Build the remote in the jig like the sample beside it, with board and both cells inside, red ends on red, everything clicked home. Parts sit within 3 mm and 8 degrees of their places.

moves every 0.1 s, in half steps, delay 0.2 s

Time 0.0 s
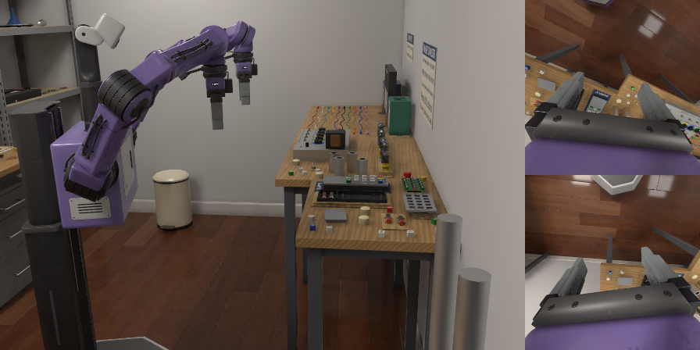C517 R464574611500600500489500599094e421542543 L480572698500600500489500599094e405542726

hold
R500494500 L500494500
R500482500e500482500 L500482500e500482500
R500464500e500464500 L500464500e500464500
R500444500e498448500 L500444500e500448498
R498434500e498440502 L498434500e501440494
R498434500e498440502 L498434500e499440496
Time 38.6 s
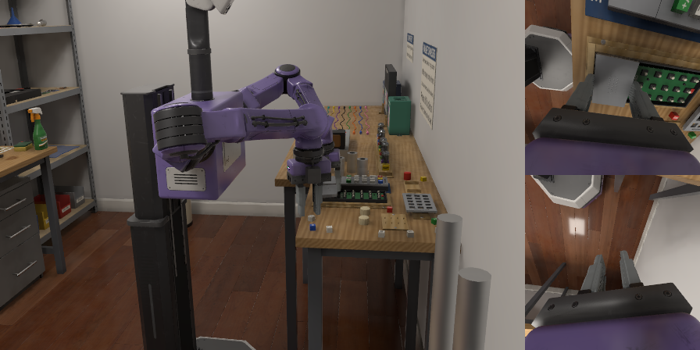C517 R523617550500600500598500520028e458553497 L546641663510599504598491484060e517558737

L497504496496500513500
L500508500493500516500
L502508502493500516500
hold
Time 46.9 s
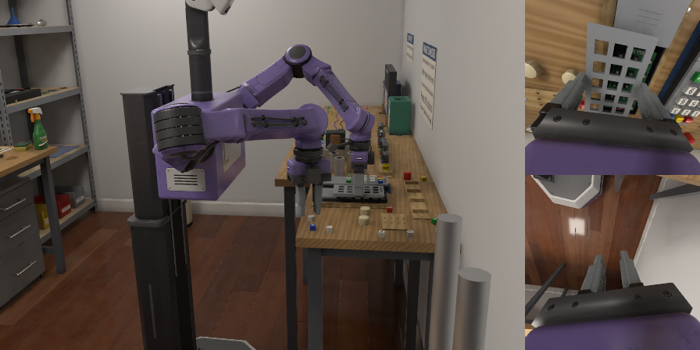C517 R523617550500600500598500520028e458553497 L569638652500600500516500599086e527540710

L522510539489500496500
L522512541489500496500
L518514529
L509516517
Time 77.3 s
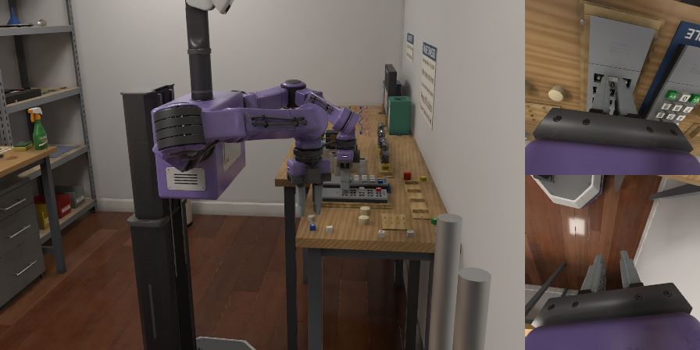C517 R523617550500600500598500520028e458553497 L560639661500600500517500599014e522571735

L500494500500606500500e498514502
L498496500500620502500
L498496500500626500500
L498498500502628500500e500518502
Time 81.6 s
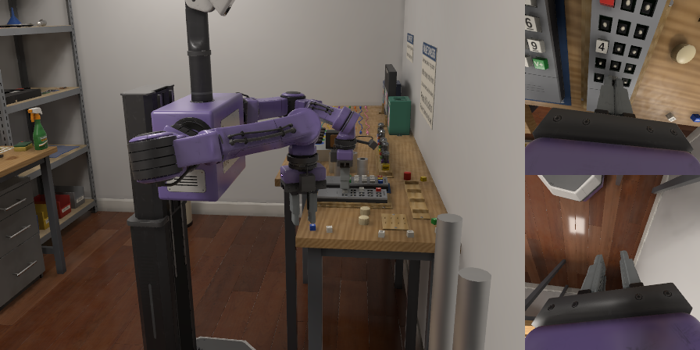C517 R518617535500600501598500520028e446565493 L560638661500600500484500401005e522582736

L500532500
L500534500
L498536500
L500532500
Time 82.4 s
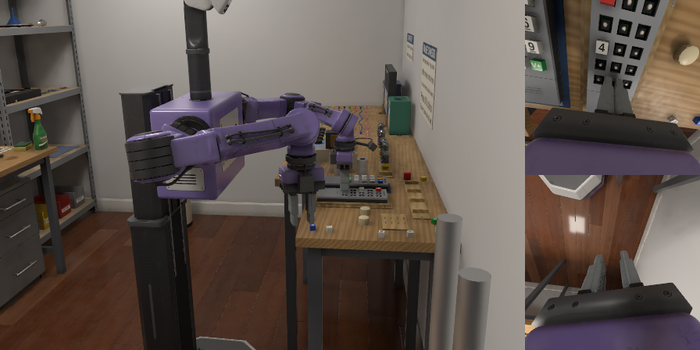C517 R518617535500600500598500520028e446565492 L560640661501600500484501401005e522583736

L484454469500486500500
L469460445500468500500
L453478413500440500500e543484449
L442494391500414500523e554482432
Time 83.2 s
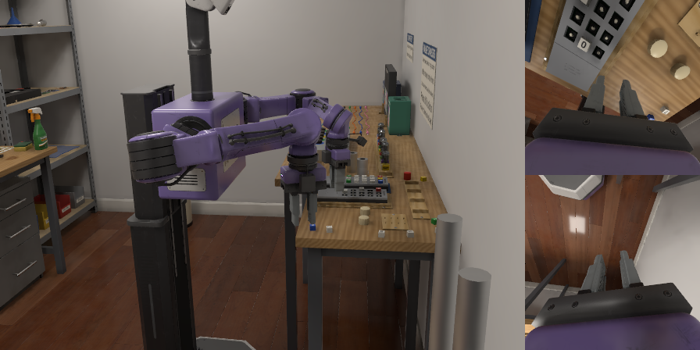C517 R518617535500600500598500520028e446565492 L550634642500600501532501405028e530578726

L431514375500370500500e541460378
L430516371498374498500e533462367
L431520375498386498500e523466367
L437526384498406498500e514478373
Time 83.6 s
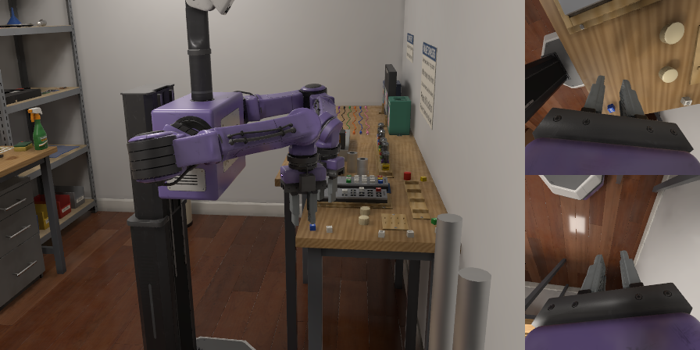C517 R518617535500600500598500520028e446565492 L540636623500600501585501447028e539572708

L452534411498436500500
L469536443498462500500
L484528470
L494518489
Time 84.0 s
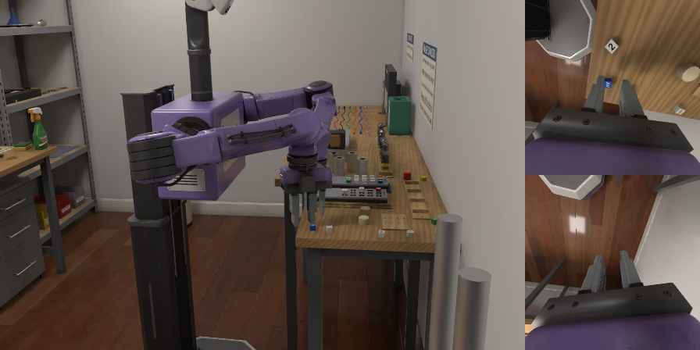C517 R518617535500600500598500520028e446565492 L531639607500600501600500491028e542568688

hold
hold
L500500500
hold
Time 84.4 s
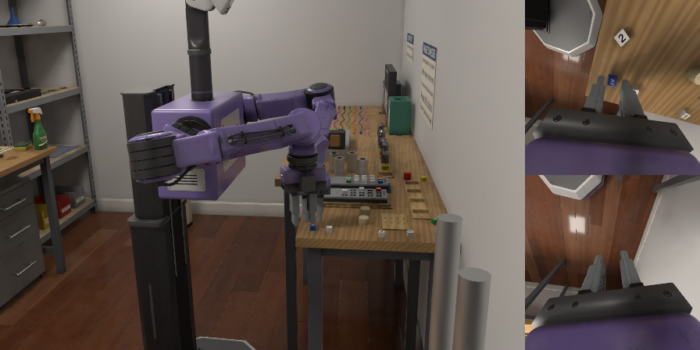C517 R518617535500600500598500520028e446565492 L529643603500600500600500498028e542569683

L500500500
L500508500
L500516498500498500500
L500520498
L500518498
L500512500
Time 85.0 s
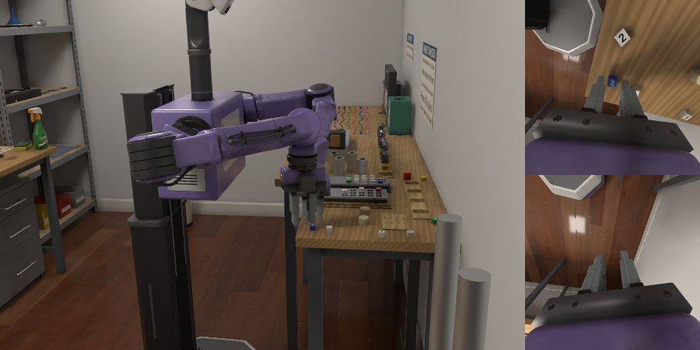C517 R518617535500600500598500520028e446565492 L529645603500600500600500499028e542569683

L500506500500500500472
hold
hold
hold
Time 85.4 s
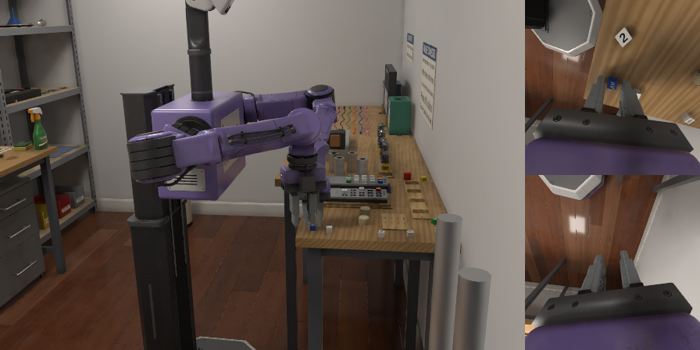C517 R518617535500600500598500520028e446565492 L529646603500600500600500499016e542570683

L500498500
L500482502e499494506
L505466505e498484513
L518450517e497476525
L534444530500502500500e497478539
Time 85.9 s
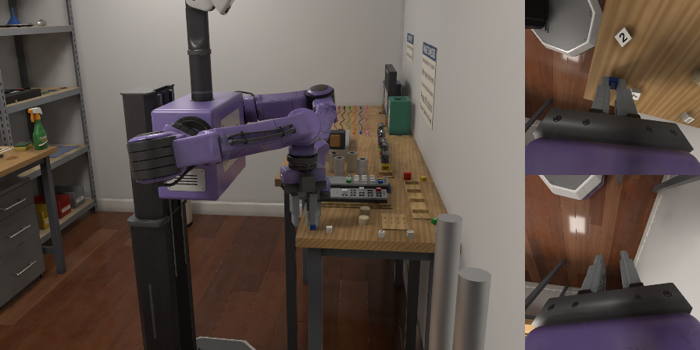C517 R518617535500600500598500520028e446565492 L529645603500600500600500499014e542570683

L561450551500504500500
L585460571500506500500
L607472589500508500500e488502596
L619478599502510500500e484510597
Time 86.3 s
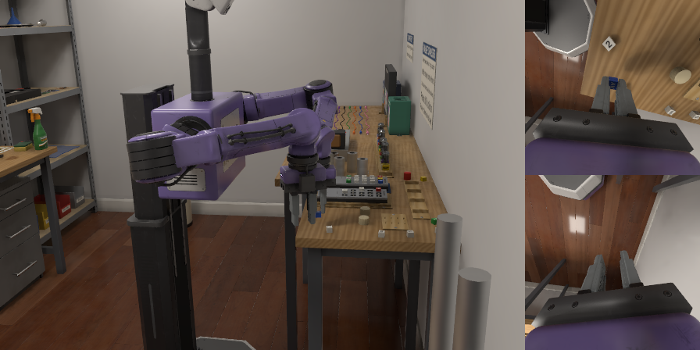C517 R518617535500600500598500520028e446565492 L535637608500600500600500498014e542567689

L625482606502512500500e481516591
L627484608502512500500e478516586
L627486608502512500500e479516571
L627488608500512500500e479516561
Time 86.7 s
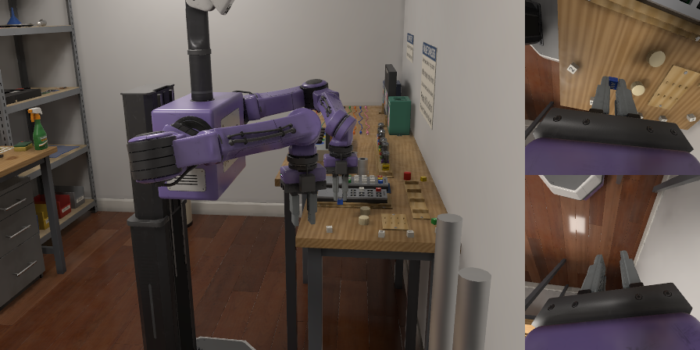C517 R518617535500600500598500520028e446565492 L553634623500600500600500492014e540568703

L625490606500510500500e481516550
L619496601500508500500e485514538
L600510586502506498500e490516524
L578524566502504498500e495522515
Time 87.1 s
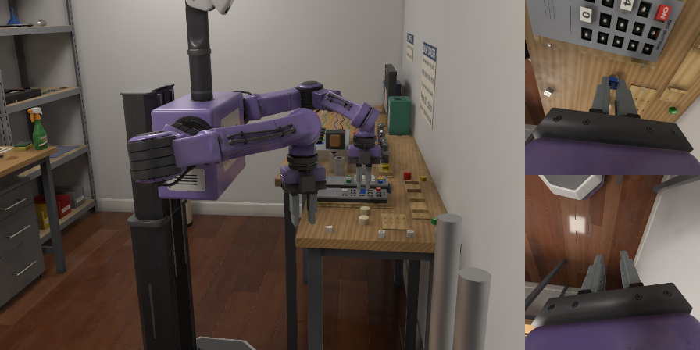C517 R518617535500600500598500520028e446565492 L573632640499600500599501486014e536570714

Re500506498 L549532541
L527534521
L510526508
hold
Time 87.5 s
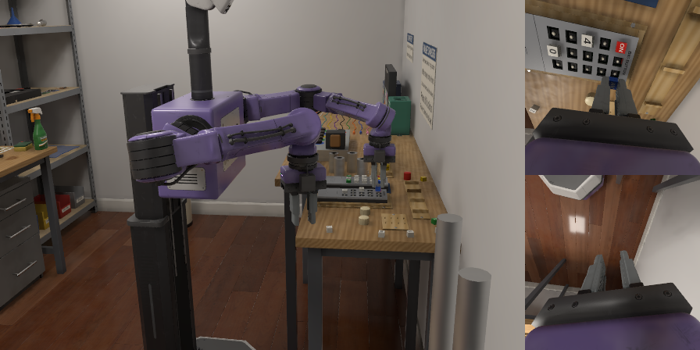C517 R518617535500600500598500520028e446565492 L585635650500600500599500484014e535573717

hold
hold
hold
L500504500
L500506500
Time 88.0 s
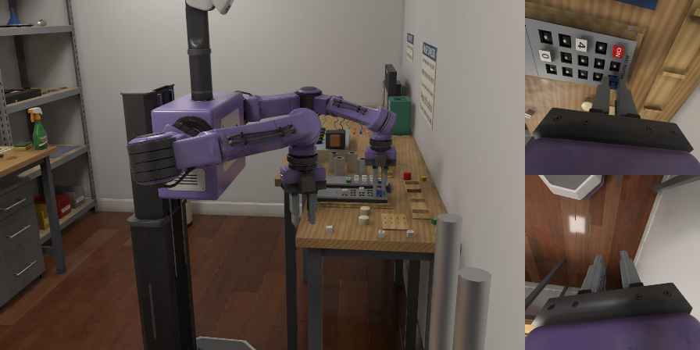C517 R518617535500600500598500520028e446566492 L585637651500600500599500484014e535576717

L500510500
L500512500
hold
L498508500
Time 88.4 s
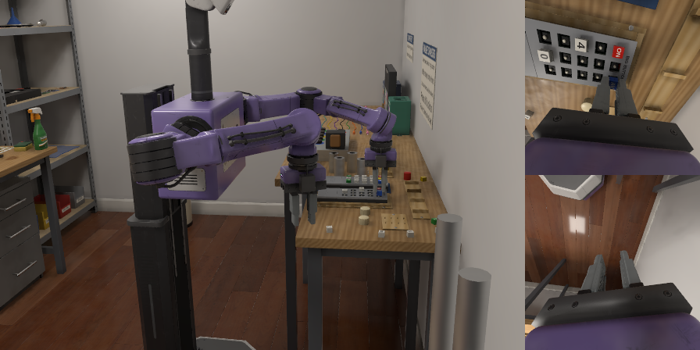C517 R518617535500600500598500520028e446566492 L586638651500600500599500484014e535576717

hold
hold
L500502500
hold
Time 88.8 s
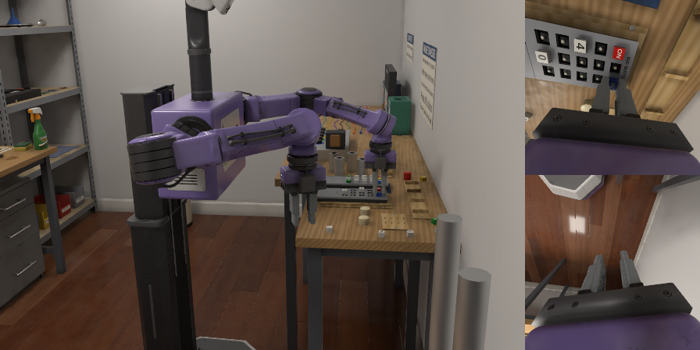C517 R518617535500600500598500520028e446566492 L585640651500600500599500484014e535576717

hold
L500500500500502500510
L500500500500502500505
hold
L500498500500500500500
hold
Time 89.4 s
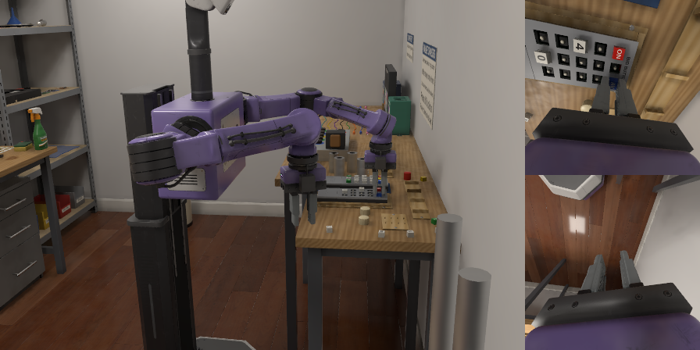C517 R518617535500600500598500520028e446566492 L585640651500600500599500483014e535576717

hold
L500498500
L500492500
L500490500
hold
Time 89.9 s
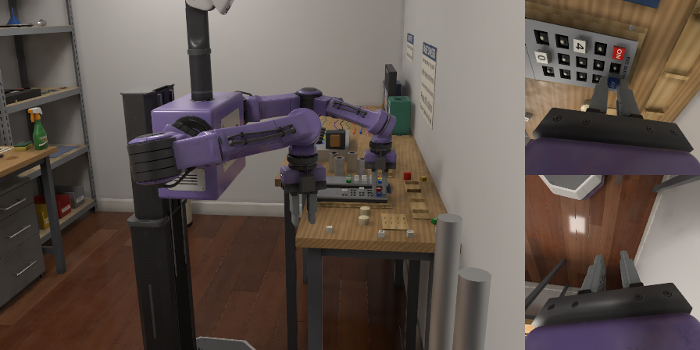C517 R518617535500600500598500520028e446566492 L585640651500600500599500483019e535576717

L500496502500500500488
hold
hold
L500500500
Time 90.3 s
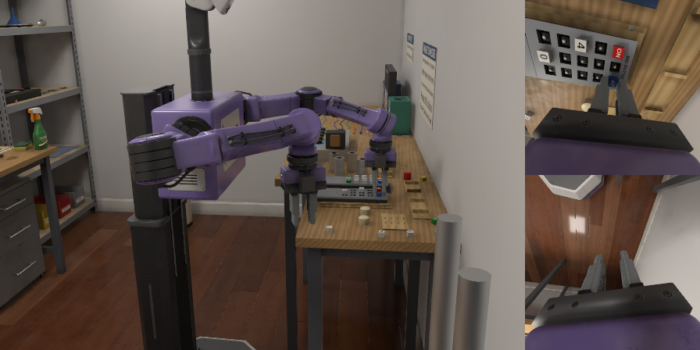C517 R518617535500600500598500520028e446566492 L585638651500600500599500483005e535576717

L500506500
L498518500
L498530500
L500540500
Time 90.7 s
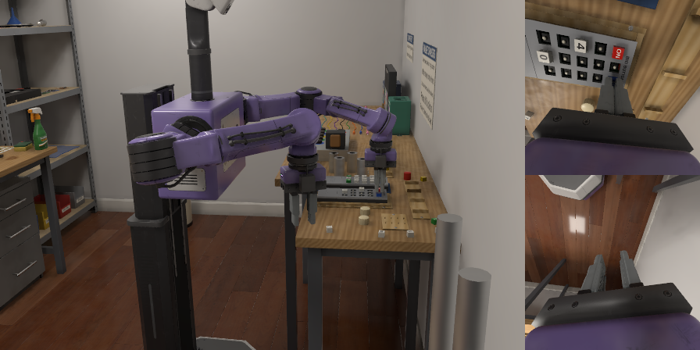C517 R518617535500600500598500520028e446566492 L586639651500600500599500483005e535576717

L500540500
L500540500
L500526500
L500504500
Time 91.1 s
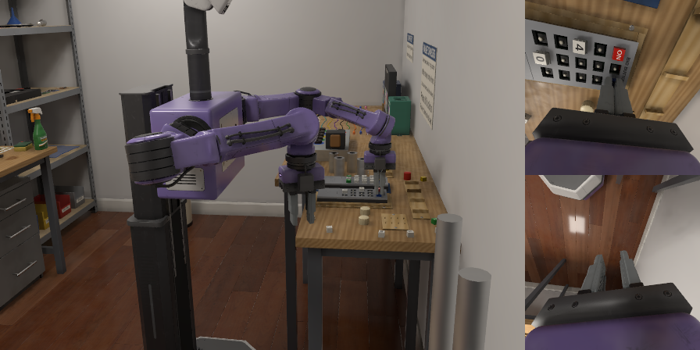C517 R518617535500600500598500520028e446565492 L585640651502600500599498483005e535576717

L500484498
L499466494
R500498500 L495454473498490500500e506482487
L489454445500476500500
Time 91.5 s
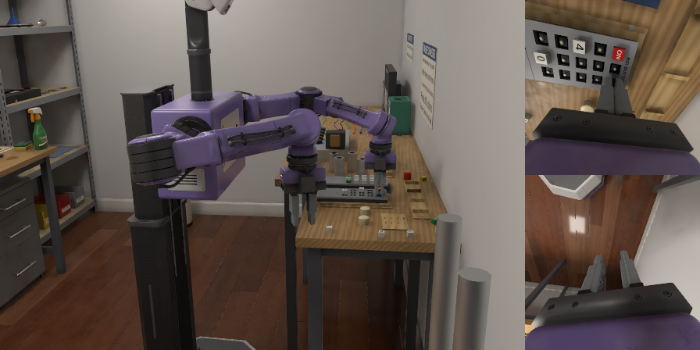C517 R518617535500600500598500520028e446566492 L585640651500600501599500483005e535576717

L482470408500452500500
L479490372500424500500e531476406
L475504348500398500523e532474380
L470512335500380500500e526476362
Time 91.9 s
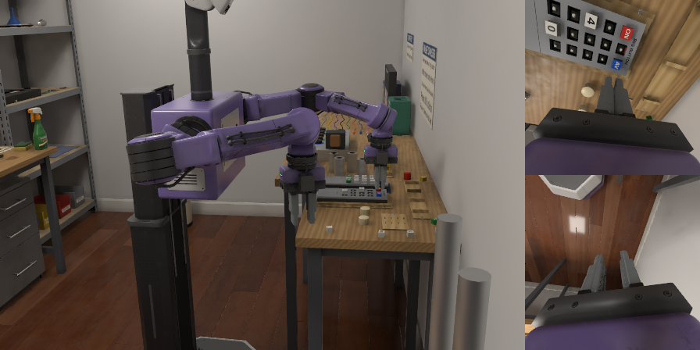C517 R518617535500600500598500520028e446566492 L584634644500600500600500494005e537572713

L467514329500370500500e516474350
L466516327500368498500e504480342
L469520331498378498500e492488343
L471526341498394498500e482506347
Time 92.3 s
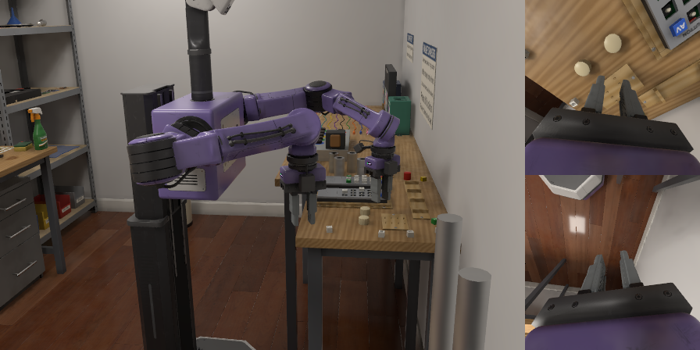C517 R518617535500600500598500520028e446566492 L580635616499600501582500558028e542568693

L476530368498422498500
L482538408498450498500
L490536447498474498500
hold
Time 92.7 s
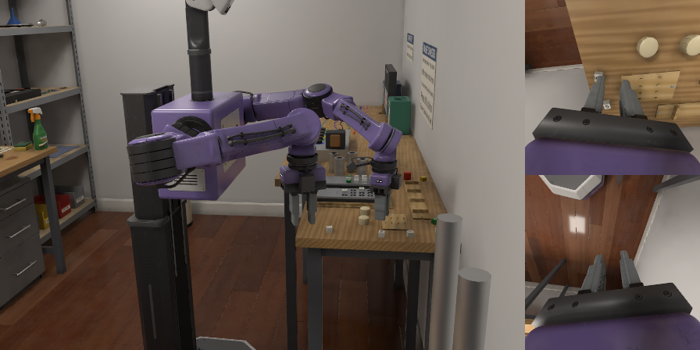C517 R518617535500600500598500520028e446566492 L576639592500600501540500592028e540568668

L500512492
hold
L500502498500500500500
L500500500
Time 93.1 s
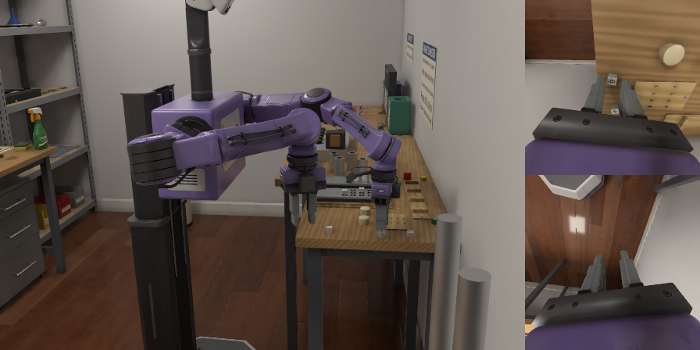C517 R518617535500600500598500520028e446566492 L575643588500600500532500595028e538570661

hold
L500504502
L500514500500502500500
L500520500
